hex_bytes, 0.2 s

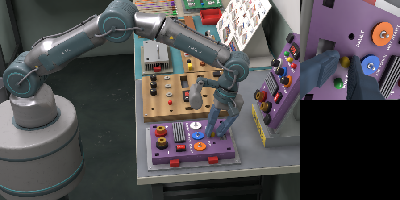R 128 977 1304, -32 95 -1, -95 -32 -4, 19. Base. Camera 1827, -4 54 84, 100 7 0

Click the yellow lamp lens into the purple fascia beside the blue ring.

7A9872771800800800CAF800800800
